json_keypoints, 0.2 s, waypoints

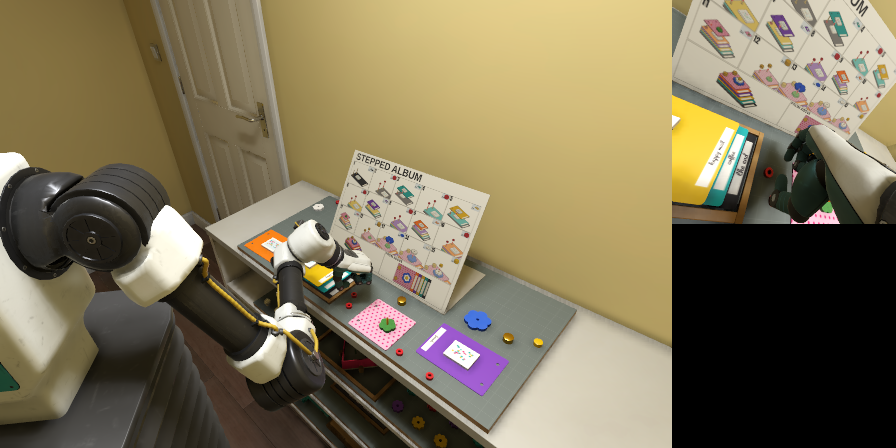R 372 -466 856, 0 0 -100, 42 -91 0, 11, tips 18 29 106, 17 65 108, 6 44 74, -10 40 66, -21 39 59. Base. Camera -392 -430 1558, 83 -1 -56, -6 -99 -8
{"arm": {"points": [372.2, -465.9, 975.9, 365.5, -451.8, 855.9, 378.3, -479.4, 855.9], "thumb": [17.6, 29.1, 106.1], "index": [17.4, 65.2, 107.7], "middle": [6.3, 43.9, 74.1], "ring": [-9.6, 40.0, 65.7], "little": [-21.3, 38.9, 59.1]}, "base": [0.0, 0.0, 0.000]}

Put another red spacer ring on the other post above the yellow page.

{"arm": {"points": [374.1, -466.1, 963.5, 367.3, -451.9, 843.5, 380.2, -479.7, 843.4], "thumb": [17.7, 29.1, 106.1], "index": [17.6, 64.4, 107.8], "middle": [6.3, 44.0, 74.3], "ring": [-9.6, 40.1, 65.3], "little": [-21.3, 39.0, 58.8]}, "base": [0.1, 0.0, 0.000]}
